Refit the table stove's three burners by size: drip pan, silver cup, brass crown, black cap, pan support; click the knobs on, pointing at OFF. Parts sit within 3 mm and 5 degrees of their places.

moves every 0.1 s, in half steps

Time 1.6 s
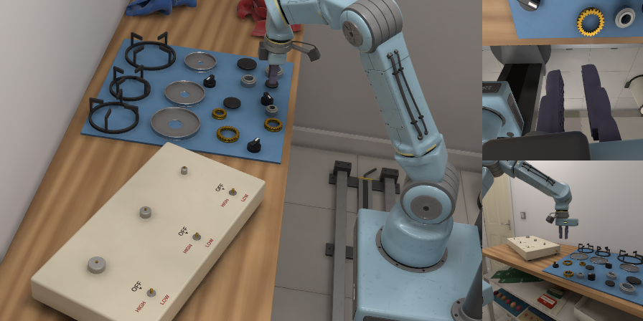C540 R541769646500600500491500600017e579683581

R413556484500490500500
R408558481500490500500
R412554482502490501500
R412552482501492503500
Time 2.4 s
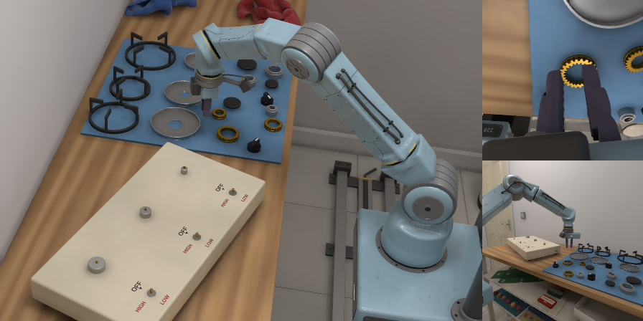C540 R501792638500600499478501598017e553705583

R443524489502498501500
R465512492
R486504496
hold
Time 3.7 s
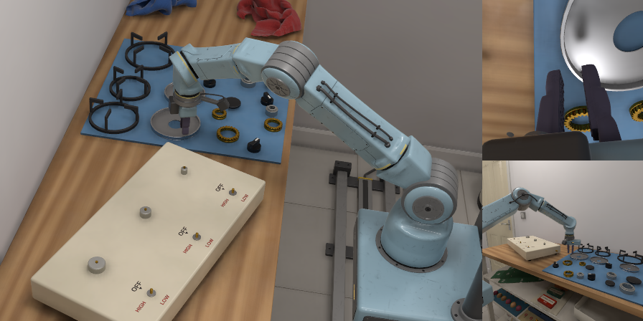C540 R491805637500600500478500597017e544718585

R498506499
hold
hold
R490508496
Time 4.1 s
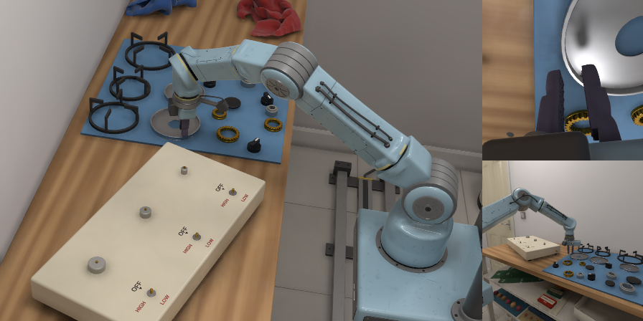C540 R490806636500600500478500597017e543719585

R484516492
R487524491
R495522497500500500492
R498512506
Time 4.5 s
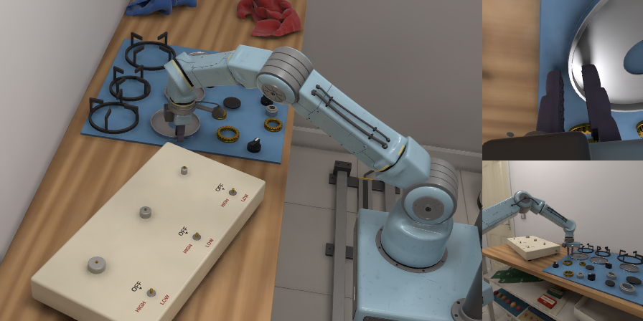C540 R488810635500600500478500597016e541722585

R499504509
R498500506
hold
hold
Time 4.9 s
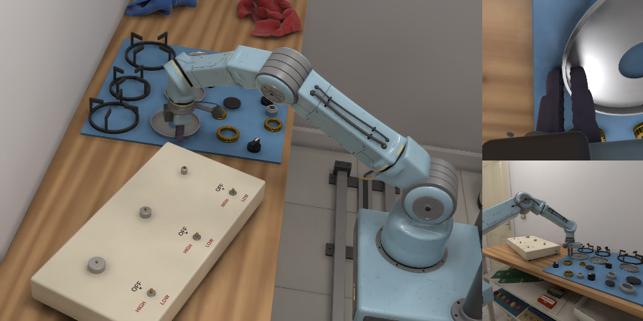C540 R488810636500600500478500597007e541723586

R502500501500500500493
hold
hold
hold
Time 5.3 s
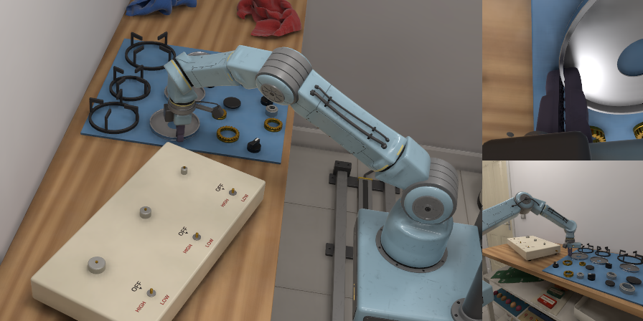C540 R488810636500600500478500597003e541723586

hold
hold
R500498500
R500482500
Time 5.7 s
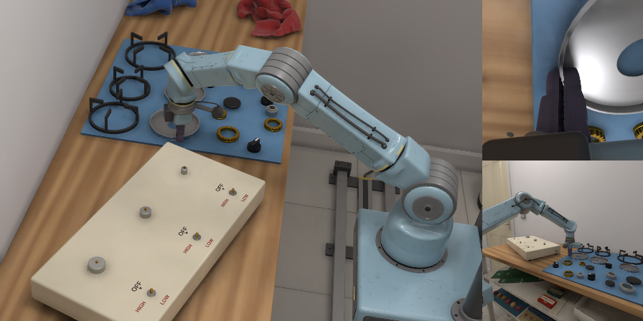C540 R488810636500600500478500597002e541723586

R499460497
R496434488500496500500e512470481
R489414472500490500500e516462472
R485414450500486500500
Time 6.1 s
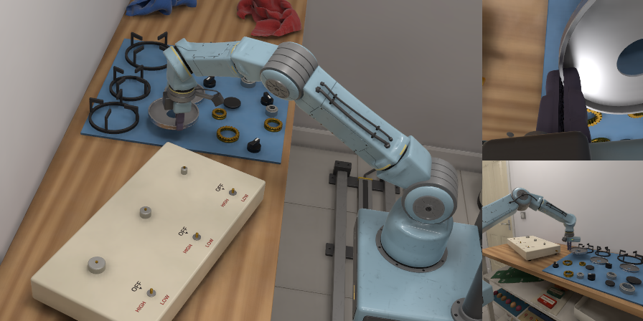C540 R487798633500600500474500597002e544717583

R481424433500484500500
R474440419500482500500
R470452410500480500500
R469464404500480500500
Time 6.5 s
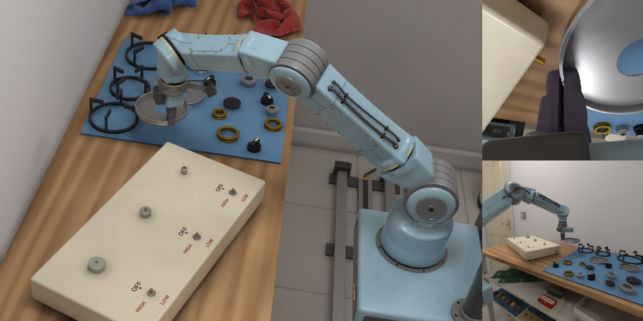C540 R481784617500600500462500592002e547709574

R470472402500480500500
R469480400500480500500
R469484400500478500500e496498447
R468488399502478501500
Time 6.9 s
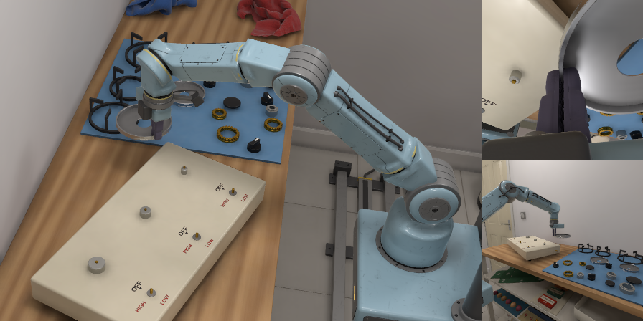C540 R475779595500600500448501585002e547708563

R466492397502478501500
R468496399500478500500
R469498400500478500500
R469502400500478500500
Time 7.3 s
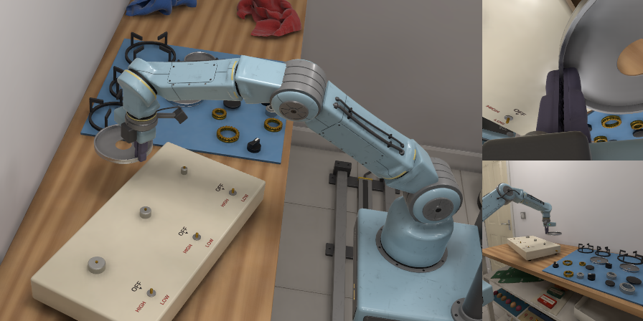C540 R467778573500600500434500575002e545710554

R469502397499478502500
R468504399499480502500
R468506399502478501500
R468510399500478500500
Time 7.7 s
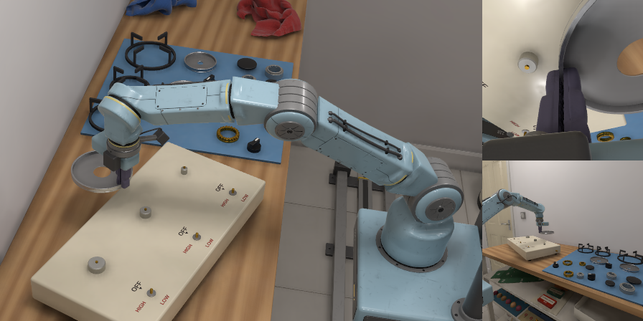C540 R460779551500600500423500563002e541717545

R469510400500482500500
R471508408500484500500
R473510416500484500500
R478508434499488502500
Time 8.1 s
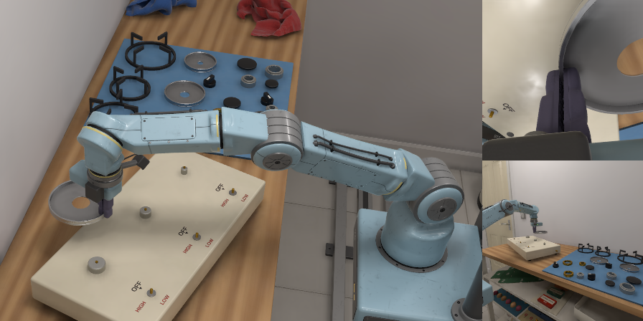C540 R454781531500600500415500553002e535731538

R484506454499494502500
R489502469500496500500
R492504476500496500500e474582507
R496506483e487560506
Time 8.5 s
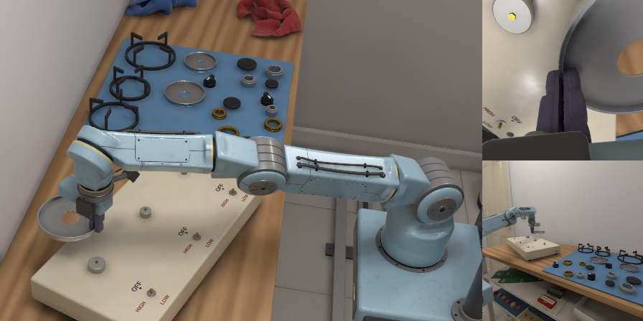C540 R451782523500600500413500549002e530747538

Re496526502
R500498500
hold
hold
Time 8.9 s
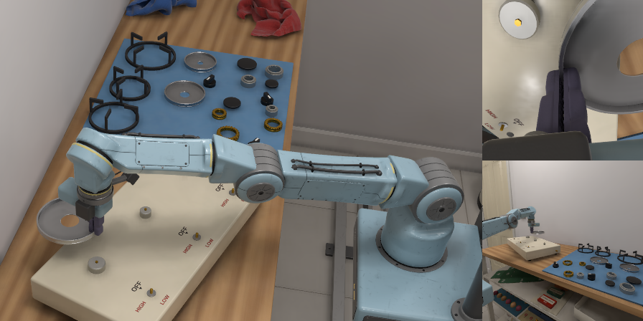C540 R451783522500600500413500549002e529750538

hold
R501500498e508464495
R506500490
R512496484
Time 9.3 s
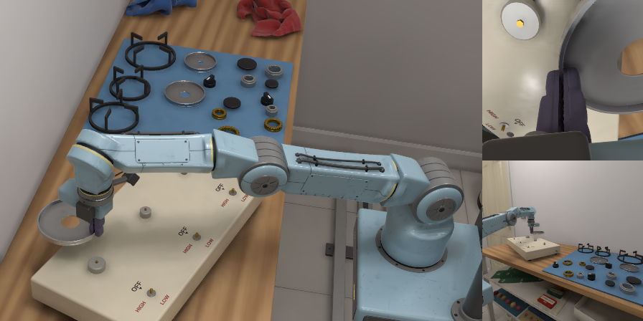C540 R452783521500600500413501549002e531743537

R515498481
R523502472501500503500
R534502458
R541502450
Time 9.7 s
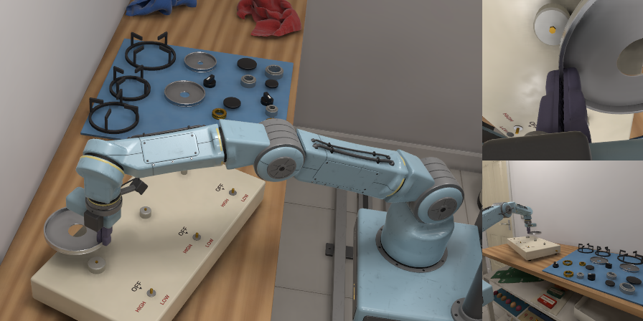C540 R457783514499600500413500549002e537729534

R540506452
R539508454
R537510457
R528514468501500503500
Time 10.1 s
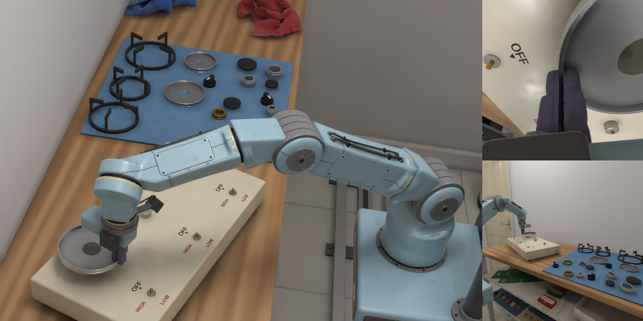C540 R466785505499600500413499549002e543721529

R516514479
hold
R501502498
hold
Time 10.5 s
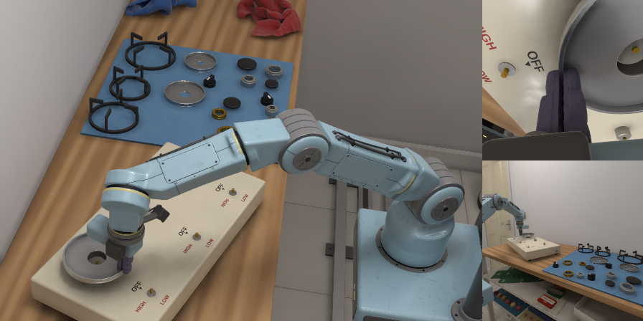C540 R468787502498600500413498549002e544719527

hold
R498508499
R498518499
R498526499
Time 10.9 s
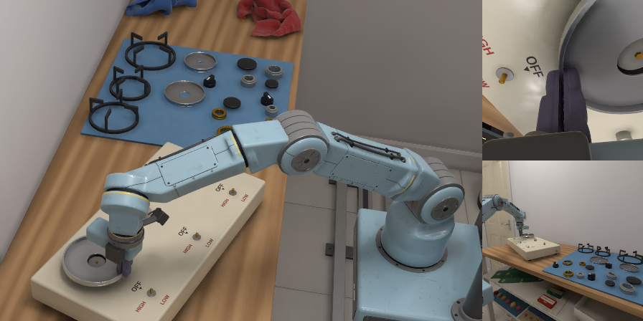C540 R467790502498600500413498549002e544720527

R500526500
R500520500
R500512500
R500506500
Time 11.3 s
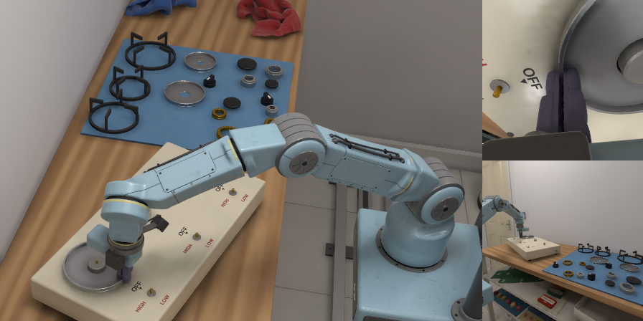C540 R468794502498600500413498549002e543721527

hold
hold
R500502500500500500510
R500502500500500500508
hold
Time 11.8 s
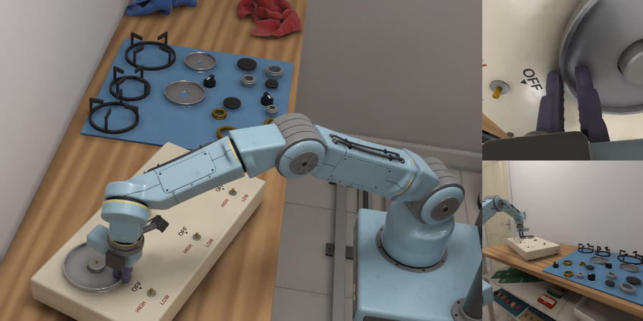C540 R468794502498600500413498549014e543721527

hold
R501498498
R504494498
R506484499
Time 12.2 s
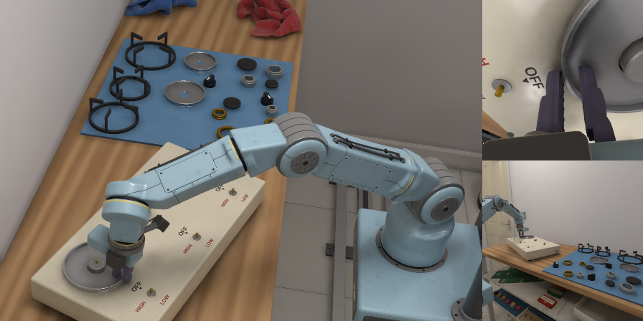C540 R468793501498600500413498549014e544721527

R503470499
R504464517
R508466548498504499500
R511470579498510499503
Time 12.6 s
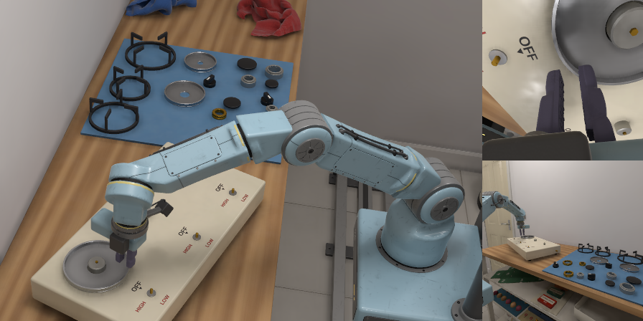C540 R469786508498600500414499551014e546716530

R514480597501514498500e521454542
R515488602501518498500e519458541
R517492603500520500500
R515492610500520500500
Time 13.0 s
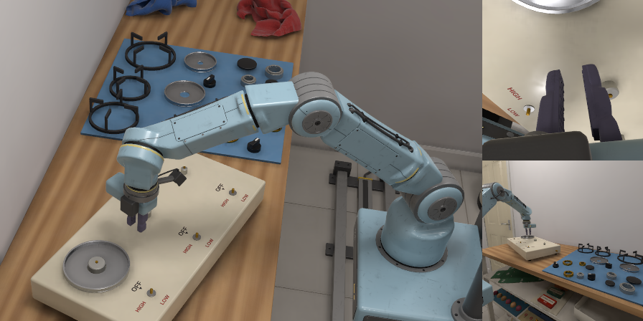C540 R473783530499600500421499562017e550706539

R516494608500520500500
R514496604500522500500
R515496602500524500500
R515496607500524500500
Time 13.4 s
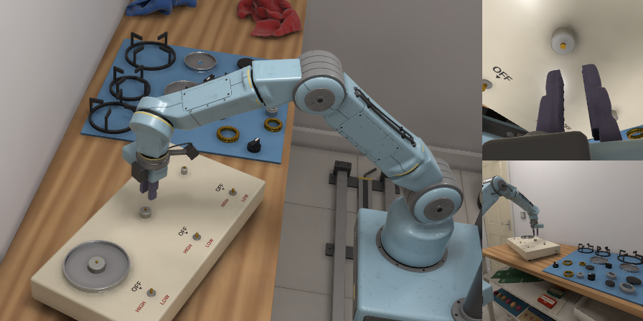C540 R477782553499600500433499574017e553701550

R516498605501524498500
R517498603501522498500
R516498605500524500500
R516498608500524500500
